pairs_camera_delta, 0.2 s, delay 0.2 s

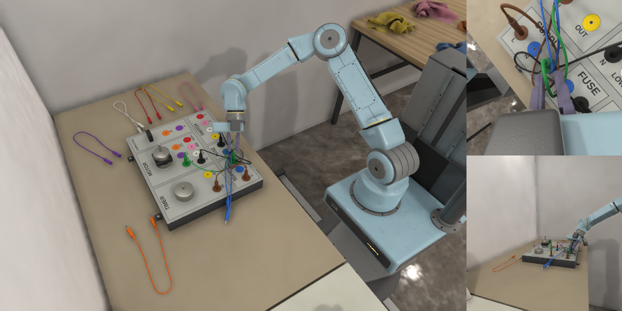R 8 -26 1146, 0 99 12, -100 0 2, 15. Base. Camera 918, -2 -67 -74

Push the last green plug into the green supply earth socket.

position x=+0 y=+10 z=-4 rotation rx=-0.1 ry=+0.1 rz=+0.0 | base forward=+0 left=+0 turn_left=+0.0
